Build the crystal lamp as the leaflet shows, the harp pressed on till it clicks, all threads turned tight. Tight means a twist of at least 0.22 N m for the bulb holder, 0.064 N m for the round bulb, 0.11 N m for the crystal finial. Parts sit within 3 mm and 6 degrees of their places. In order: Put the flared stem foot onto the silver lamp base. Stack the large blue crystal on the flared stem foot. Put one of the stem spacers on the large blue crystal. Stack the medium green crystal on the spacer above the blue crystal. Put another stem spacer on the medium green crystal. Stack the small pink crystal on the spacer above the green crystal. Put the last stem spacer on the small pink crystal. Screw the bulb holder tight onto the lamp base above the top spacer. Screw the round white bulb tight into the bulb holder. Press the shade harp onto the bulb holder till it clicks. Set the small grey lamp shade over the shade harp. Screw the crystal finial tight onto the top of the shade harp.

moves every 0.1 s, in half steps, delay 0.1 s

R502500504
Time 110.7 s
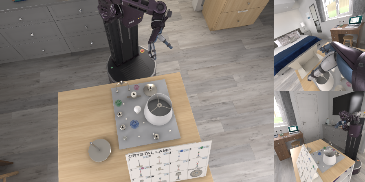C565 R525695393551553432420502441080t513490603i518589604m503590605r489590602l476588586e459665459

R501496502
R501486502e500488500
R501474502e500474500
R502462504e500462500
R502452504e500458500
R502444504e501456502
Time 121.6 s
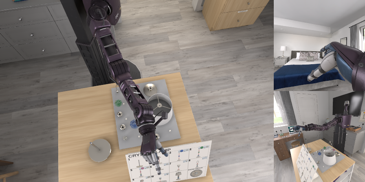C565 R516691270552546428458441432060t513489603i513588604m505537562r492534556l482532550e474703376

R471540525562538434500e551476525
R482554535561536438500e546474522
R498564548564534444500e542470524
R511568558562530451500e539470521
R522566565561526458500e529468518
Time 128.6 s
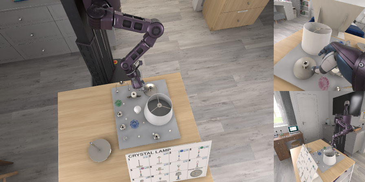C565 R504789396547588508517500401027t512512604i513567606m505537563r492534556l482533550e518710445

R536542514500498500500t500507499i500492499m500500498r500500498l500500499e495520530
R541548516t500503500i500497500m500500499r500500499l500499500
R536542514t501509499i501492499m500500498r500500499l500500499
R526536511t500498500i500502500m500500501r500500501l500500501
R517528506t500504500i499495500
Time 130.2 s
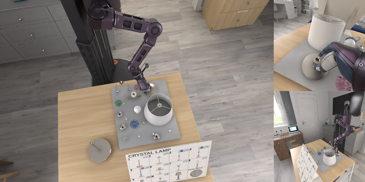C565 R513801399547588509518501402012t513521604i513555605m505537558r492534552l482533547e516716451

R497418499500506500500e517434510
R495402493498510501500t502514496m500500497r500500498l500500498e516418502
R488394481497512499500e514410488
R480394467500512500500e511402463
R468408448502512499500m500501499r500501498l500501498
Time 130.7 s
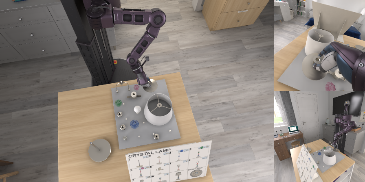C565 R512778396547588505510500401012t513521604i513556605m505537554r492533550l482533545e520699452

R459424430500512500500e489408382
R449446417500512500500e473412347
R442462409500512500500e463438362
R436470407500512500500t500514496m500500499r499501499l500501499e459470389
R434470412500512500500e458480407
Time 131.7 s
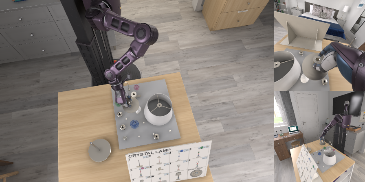C565 R482755352547588495488500401013t513521604i513556605m505537552r491535547l481535543e505673403

R425468421498514501500
R425466421498514501500e442484448
R424466419498514501500
R424466419498512501500
R426466420498512501500
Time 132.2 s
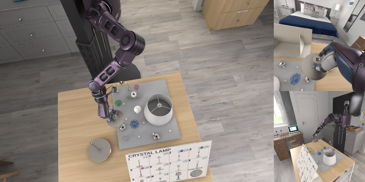C565 R462747330546588490477501403013t513521604i513556605m505537552r491535547l481535543e490670388

R428466423499514498500
R429468427500514500500e437502463
R435470431498512501500e440502468
R443476439498510501500e446508472
R453482448497508499500e452512476
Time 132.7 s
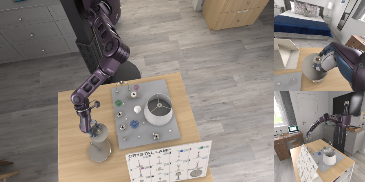C565 R444740310545588485467501406013t513521604i513556605m505537552r491535547l481535543e475670378

R459490456498508501500
R470502469498506501500
R481510480498506501500
R492508490
hold
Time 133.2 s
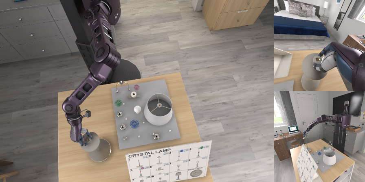C565 R435740300544588482462501408013t513521604i513556605m505537552r491535547l481535543e465673374

hold
hold
hold
hold
R502498506
hold
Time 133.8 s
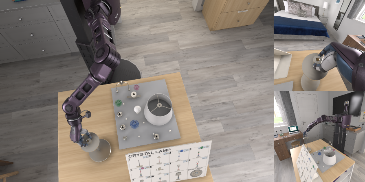C565 R435740300544588482461500408013t513521604i513556605m505537552r491535547l481535543e465674374

hold
hold
R501500502
R500502500
R502506499
R502508499
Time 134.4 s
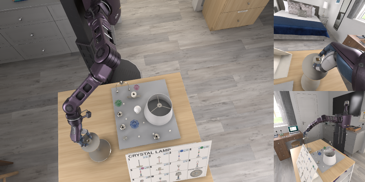C565 R435741300544588482461500408013t513521604i513556605m505537552r491535547l481535543e465674374

R501510502
R499510503
R500510504
hold
hold
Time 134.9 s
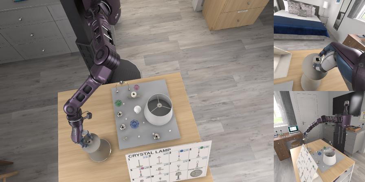C565 R435743299544588482461500408013t513521604i513556605m505537552r491535547l481535543e464676373

R501498502
hold
R501500502
R499520503
R500546504
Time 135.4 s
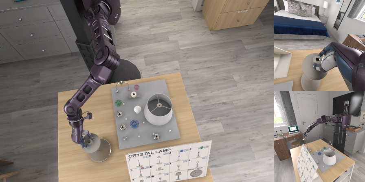C565 R435744299544588482461500408013t513521604i513556605m505537552r491535547l481535543e464676373

R502574504
R501590502e464548485
R501602502
R502606504
R500588504
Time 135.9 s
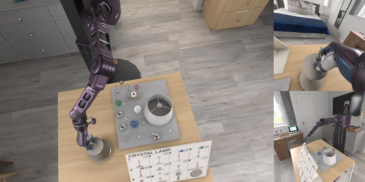C565 R435767299544588482461500408013t513521604i513556605m505537552r491535547l481535543e458686370

R500562504
R502546504
R501540502e507562508
R500548500e527602519
R503562503e524620531
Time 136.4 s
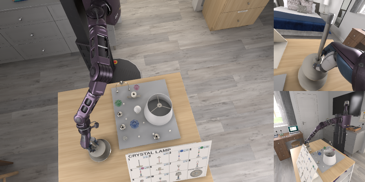C565 R435783299544588482461500408013t513521604i513556605m505537552r491535547l481535543e453700370

R504566505t502515496i502488497r500501500e503610533
R500558504e486584529
R500542504e481560523
R502528504t502513497i502488497e483540516
R502516504t501506499i501495499e487526510
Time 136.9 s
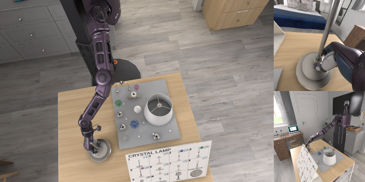C565 R435797299544588482461501408012t513522604i513556605m505537552r491536547l482535542e454724377

R501506502500498500500t500499500i500500499e489516509
Rt500497500i500502500
Rt499496500i499504500
Rt500494500i500507500m500499503r500500501l500500501
Rt500495500i500506500m500499506r500500503l501498504
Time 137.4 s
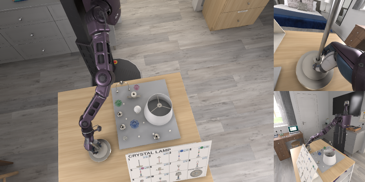C565 R435799299544588482462501408017t513518604i512559605m505537552r491536547l482535542e453728379

Rt500497500m500499508r500497504l500499503
R489490509t500490500i500510500m500500505r500498505l501498505
R468476517t500483500i500518500m500500504r500500503l500500503e507506506
R465462536r500500503e529516514
R484452556t500490500m500500502l500500501e558522526
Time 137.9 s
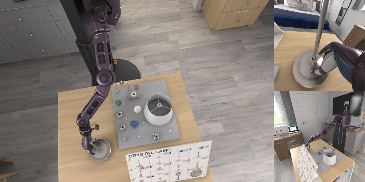C565 R431796302544588483462501408040t513504604i512576605m505536561r491534553l482533548e454728379

R520452570497502499500r500499502l501499502e584514533
R555462577r500500502e599500537
R581474577498500496500
R590480573
R592486573
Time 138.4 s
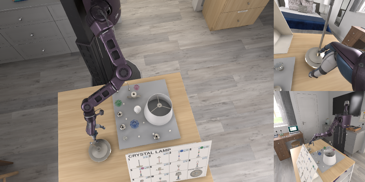C565 R442786320545587481461500408049t513497604i513582605m505536562r492534555l482532550e476730388

R592490573499500498500e589478559
R590496567498500496500
R588504562
R579510552501500497500e554478554
R569514543e543474543
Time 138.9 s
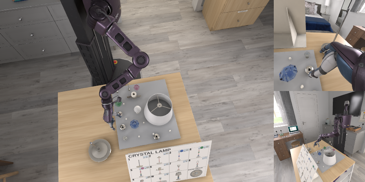C565 R463785335546586480461499408049t513497604i513582605m505536562r492534556l482532550e498725405

R560516532499500498500e532482537
R549518521
R534516510
R515508505
hold
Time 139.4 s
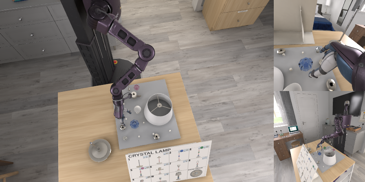C565 R477789342547586480461500408049t513497604i513582605m505536562r492534556l482532550e506722414

R499498503
hold
hold
hold
R498498501
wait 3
R511516495
R526532489t500502500i500498500
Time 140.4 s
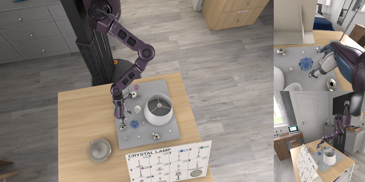C565 R478790342547586480461500408049t513497604i513582605m505536562r492534556l482532550e506722414

R532538487t500507501i500492501r500500499l500500499
R530536490500502500500t500501500i500498500r500499500l500501500
R525532492t500501500i500499500r500500501
R521526494i500502500r500500501
R515522494
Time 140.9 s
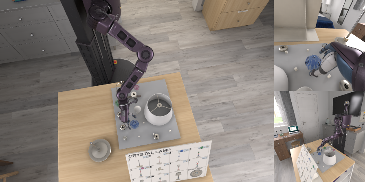C565 R485799338547586480460500408044t513500605i513578605m505536562r492533556l482533550e504726415

R509518496t500505500i500494500l500499500
R504510500t500511500i500489500
Rt500511500i500489500
R501498502t500503500i500498500r500500499
Rt500508500i500494500m500500498r500500498l500501498
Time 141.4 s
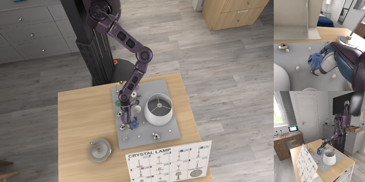C565 R487803338547586480460500408034t513507605i513571606m505536562r492534556l482532550e503728415

Rt501514499i501487499m500500497r500500497l501500498
Rt501517498i501484498
Rt501520497i502482497m500500497r500500498l501500498
Ri502481497m500500497r500500498
R499494503r500500498l500500498
R499470503m500500497r500500498l500500498e511474491
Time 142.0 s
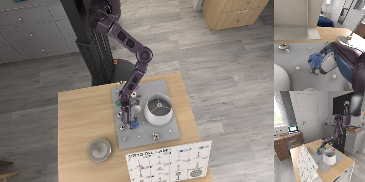C565 R487803338547586480460500408032t513508604i513570605m505536558r492533552l483533547e503728415

R496442502499504498500
R484420493499512498500t502519498m500500498r500500498l500501498
R470408484500520500500
R455406473500526500500m500501498r500501498l500501498
R445408466500528500500e500412452
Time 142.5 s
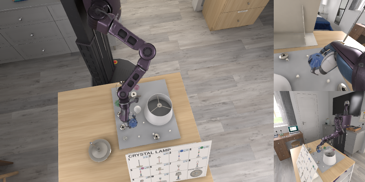C565 R484788336545586476453500412032t512508604i513570605m505536555r492533550l482534544e508716412

R439408460500530500500
R439408460500530500500
R438410458500528500500r500501499l500501499
R437412456500528500500
R434418454500530500500
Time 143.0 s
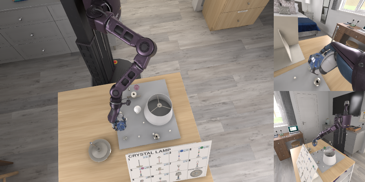C565 R469765325538586465432500427033t513508605i513570605m505537553r492534548l482534543e505693400

R433422452500530500500
R430428449500528500500r499501499
R428436449500526500500
R432450454498524501500
R436460459498522501500
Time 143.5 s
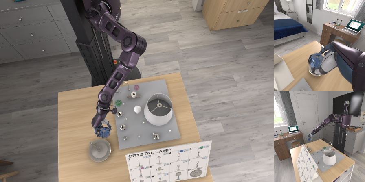C565 R451746311528586457415501447033t513508605i513570605m505537553r491536547l482535542e490670388

R444468464500520500500
R453478469500516500500
R464492476498512501500
R476504484498510501500
R489506494
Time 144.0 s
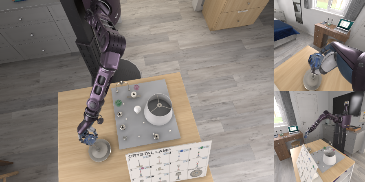C565 R436739301520586453408501461033t513508605i513570605m505537553r491536547l482535542e471661380

hold
hold
hold
hold
hold
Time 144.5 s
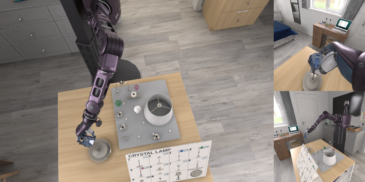C565 R435740300519586452407500463033t513508605i513570605m505537553r491536547l482535542e470662379

R503502503
R504506505
R503508503
R502508504
R500508504
R500508504t503520497
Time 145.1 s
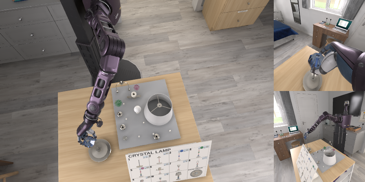C565 R435743300519586452407500463033t513508605i513570605m505537553r491536547l482535542e471664379

R501506502
hold
hold
hold
hold
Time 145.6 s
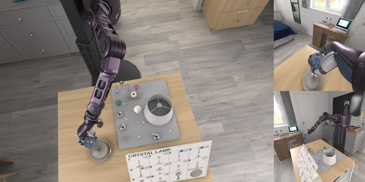C565 R436744300519586452407500463032t514508605i513570605m505537553r491536547l482535542e471666378

R500520504
R500546504
R501568502t500519498
R501580502
R500586504
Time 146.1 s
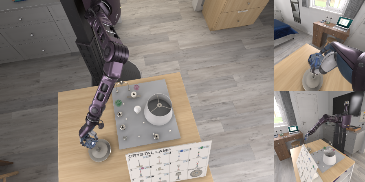C565 R436753300519586452407500463032t514508605i513570605m505537553r491536547l482535542e474675377

R500590504
R500588504
R499578503
R502566504
R502558504
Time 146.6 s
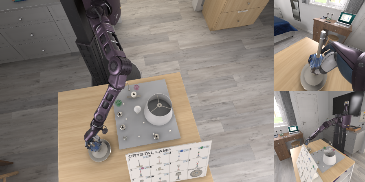C565 R436774300519586452407500463033t513508605i513570605m505537553r491536547l482535542e475697376

R500548504
R499540503
R499528503
R502520504t502515499i501486499
R502508504t500505500i500495500
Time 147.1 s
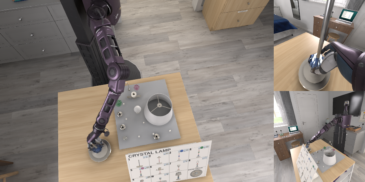C565 R435788300519586452407500463033t513508605i513570605m505537553r491536547l482535542e472709377

Rt500499500i500501500
Rt500497500i500503500
Rt500495500i500505500
Rt500492500i500508500m500499504r500500503l500499503
Rt500494500i500506500m500500505r500499503
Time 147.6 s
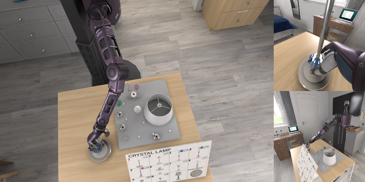C565 R436790300519586452407500463039t513504605i512574605m505537553r491536547l482535542e471710377

R499496507t500497500i500503500m500500505r500498506l501498505
R492486523500498500500m500500505r500499504l500499502
R488474544500496500500t500505500i500496500m500500505r500499505l501499505
R488464565500490500500t500509500e563500533
R498464581500484500500t500503500i500496500
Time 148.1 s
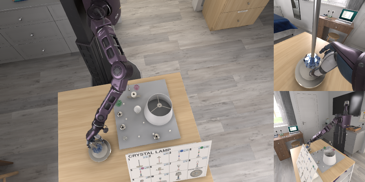C565 R434787306520586453408501461042t513502605i512577605m505537561r491534554l482533548e476710379

R521476589500480500500t500503500i500496500
R543492590501480502500t500502500i500496500
R559508588501478502500t500502500
R565516581500478500500t500502500i500498500
R564522573500480500500t500502500i500495500l500500499
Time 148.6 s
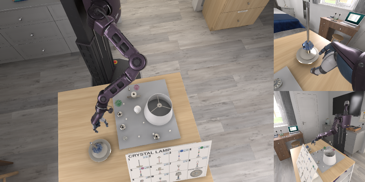C565 R441783326527586457415500447035t513507605i513572605m505537562r491534555l482533550e495716395

R560526564500482500500t500501500i500499500l500500499
R555530551500484500500t500505500i500493500m500500499
R548532539500486500500t500500499i500502500m500499500l500500501e515522548
R541532522500488500500t500499500l500500501
R532530511500490500500
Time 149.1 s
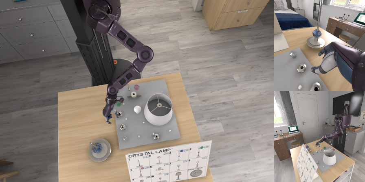C565 R458791342533586462425500434029t513510604i512568606m505537562r491534555l482533550e504724413

R519518503
R505506502
hold
hold
R514518486500498500500t500503500i500497500
R527538472t500504500i500496500l501500499
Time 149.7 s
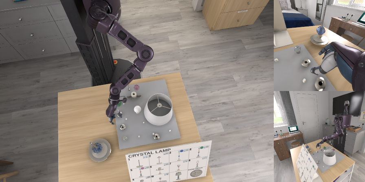C565 R461795342535586463427500431033t512508605i512570605m505536562r491534555l482533550e504727417

R530546468t500503500i500498500
R524542475t500504500i500496500
R518534482499500498500t500500499i500501500
R513526488t500504500i500494500
R507514495t500510500
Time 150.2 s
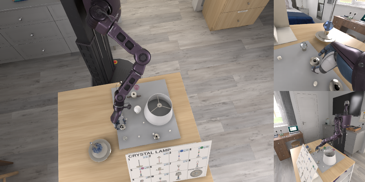C565 R467804336535586464428500431027t513512605i513566605m505536562r491534555l482533550e500732414

R502504499500502500500t500502500i500497500
Rt500506499i500494499m500501499r500500499
R501498502500500500500t500510498i501488498m500500498r500500498l500500498
Rt501514497i502485497m500500497r500500497
R499498503m500500497
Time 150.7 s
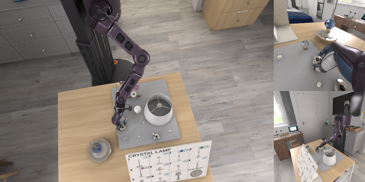C565 R469807334535586463428500431018t513518604i513561605m505536562r491534555l482533550e499732414

Rt501514497i502487497m500500497r500500498l501500498
Rm500500497r500500498
R499494503r500500498l501500498
R499474503m500500497r500500498l500500498
R498450501
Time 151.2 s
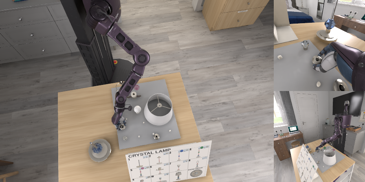C565 R469806334535586463428500431015t513519604i513559605m506536557r492533551l483533546e499732414

R496428495500504500500m500500498r500501498l500500498
R489414489500510500500e526422468
R479408480500514500500m500501498r500501498l500501499e519410456
R472406473500514500500
R468406468500514500500
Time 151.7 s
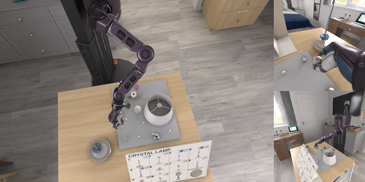C565 R465786331533586461423500436016t513519604i513559605m506537554r492534548l482533544e505716408

R465406467500516500500
R463406463500516500500
R462408459500516500500
R459414456500514500500
R453420452500514500500
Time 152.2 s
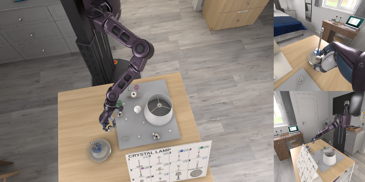C565 R456762321527586457415501447016t513519604i513559605m506537553r492534548l482534544e502691396

R447430450500514500500
R447440448498514501500
R450452451498512501500
R454460456500510500500t502513497r500501499l500501499
R459472463500510500500
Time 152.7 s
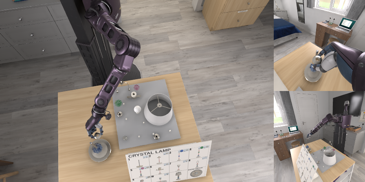C565 R444748308522586454410500457016t513519604i513559605m506537553r492534548l482534544e485671384

R463480467498508501500
R472494475498506501500
R482504483500506500500
R491504493
hold
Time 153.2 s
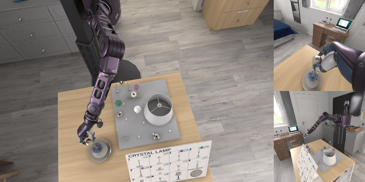C565 R435744300519586453407501463016t514519604i513559605m506537553r492535547l482535543e470665378

R501498502
hold
hold
R502504504
R502508506
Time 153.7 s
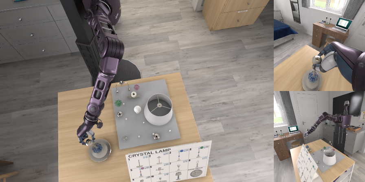C565 R435745300519586453407500464016t514519604i513559605m506537553r492535547l482535543e470665378

R504508505
R504508505
R502510504
R499512503
R499510503
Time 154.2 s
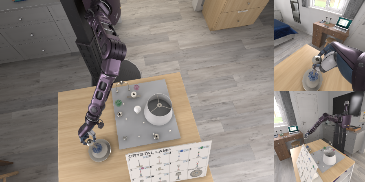C565 R436747300519586453407500464016t514519604i513559605m506537553r492535547l482535543e472668378

hold
hold
hold
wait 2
R501520502
R501546502
